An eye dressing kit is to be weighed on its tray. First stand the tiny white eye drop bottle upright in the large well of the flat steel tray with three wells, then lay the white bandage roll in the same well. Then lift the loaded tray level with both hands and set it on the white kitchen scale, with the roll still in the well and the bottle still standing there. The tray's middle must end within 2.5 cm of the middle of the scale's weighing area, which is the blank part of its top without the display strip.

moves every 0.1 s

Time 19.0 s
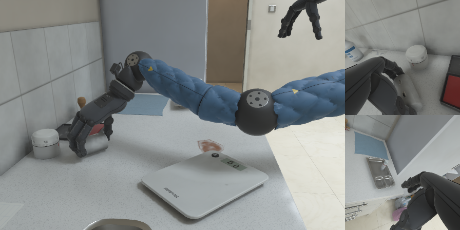C519 R597519493500600500438500578096t517487622i529606624m506607625r482607621e673480524 L448577426480597516571503570071t517496624i528409625m506409624r484414621e541547394

hold
L502488500
L502475500
L502462500
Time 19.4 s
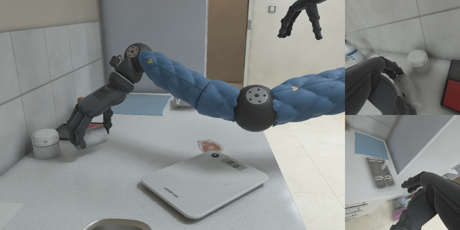C519 R597519493500600500438500578096t517487622i529606624m506607625r482607621e673480524 L448570426480597516571503570071t517496624i528409625m506409625r484414621e541545394

L503454501
L508453509500502500500e496478511
L514458520500504500500e497482512
L521473531499507499500e500493512
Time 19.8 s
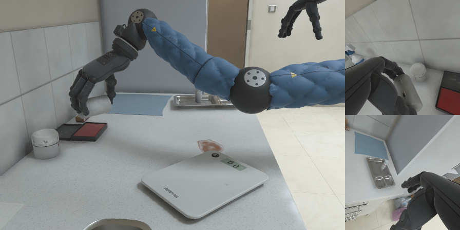C519 R597519493500600500438500578096t517487622i529606624m506607625r482607621e673479524 L452551432481597517574503567071t517496624i528409625m506409625r484414621e539537398

L527488540499510499500
L530496543499510499500
L530498542499510499500
L530498542499511499500
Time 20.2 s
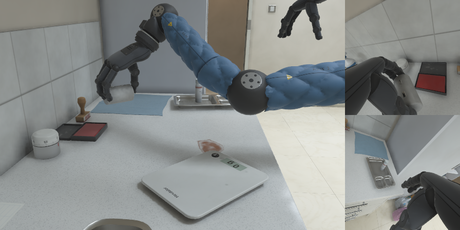C519 R597519493500600500438500578096t517487622i529606624m506607625r482607621e673480524 L464550451485597518584503555071t517496624i528409625m506409625r484414621e540540403

L531499542499511499500
L532499542498510499500
L532498542498510499500e503501520
L532497541499511499500
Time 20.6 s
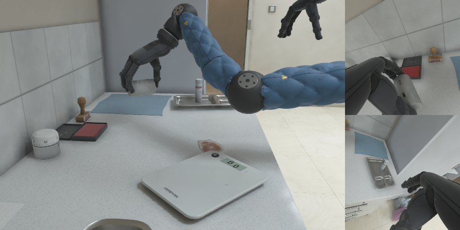C519 R597519493500600500438500578096t517487622i529606624m506607625r482607621e673480524 L478550470489598517591503540071t517496624i528409625m506409625r484414621e541542410

L533498540499511499500
L533498540499510499500
L534498540499510500500
L534498539499511500500
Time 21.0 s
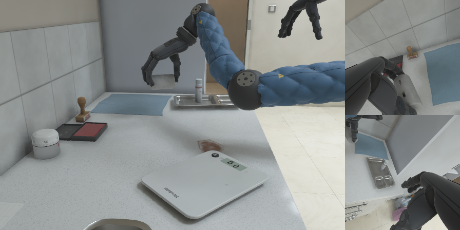C519 R597518493500600500438500578096t517487622i529606624m506607625r482607621e673480524 L493550488492598517597503525071t517496624i528409625m506409625r484414621e543543420

L534498539499511499500t502489500
L535498538499510499500e509497526
L536498538499510500500e510496525
L536498538499511500500
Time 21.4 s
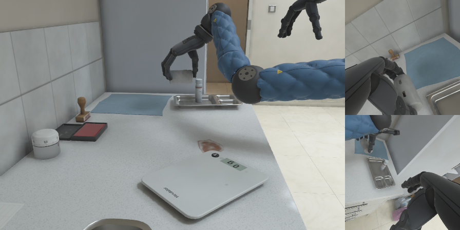C519 R597518493500600500438500578096t517487622i529606624m506607625r482607621e673479524 L508550505496599516600503509071t518496624i528409625m506409625r484414621e547542431

L536499537499511500500
L535506535498510500500
L533514532499509500500
L523528522500506500500
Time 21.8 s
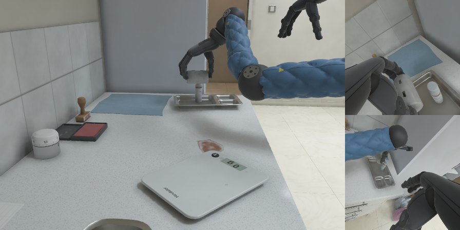C519 R597519493500600500438500578096t517487622i529606624m506607625r482607621e673479524 L522555520498599514600503494071t518496624i528409625m506409625r484414621e553544441

L511537510500503500500
L504533502e502516496
L502523500
L501510499
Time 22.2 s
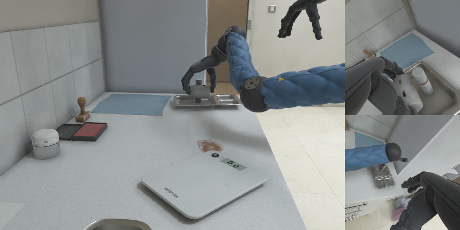C519 R597519493500600500438500578096t517487622i529606624m506607625r482607621e673479524 L524569522498599514600503493071t518496624i528409625m506409625r484414621e555551440

L502502499
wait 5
L501498499
hold
hold
hold
L501502499500502500500
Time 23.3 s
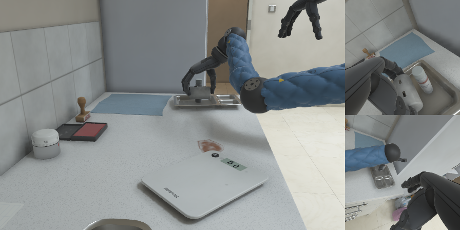C519 R597519493500600500438500578096t517487622i529606624m506607625r482607621e673479524 L523569522498599514600503493071t518496624i528409625m506409625r484414621e555552440

L501506499500503500500
L501510499500503500500t500489500
L501512499
L501509499
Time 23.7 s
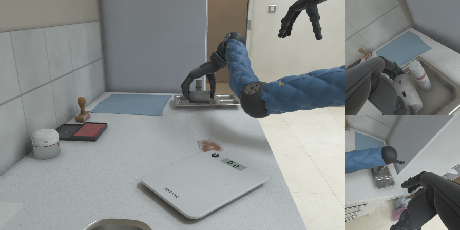C519 R597519493500600500438500578096t517487622i529606624m506607625r482607621e673479524 L523574522499599514599502489071t517496624i528409625m506409625r484414621e555554438

L501505499
hold
Lt500492501i500505501m500503500
Lt500497500i500502500m500501500
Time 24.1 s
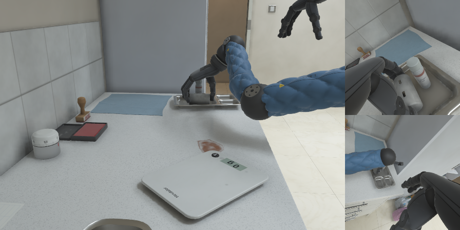C519 R597519493500600500438500578096t517487622i529606624m506607625r482607621e673479524 L523575521499599514599502489071t517496624i528409625m506409625r484414621e555555437

Lt500501500i500499500m500499500r500499500
Lt500501500r500498500
Lt500501500i500498500m500498500r500497500
L502499500t500502500i500497500m500497500r500497500
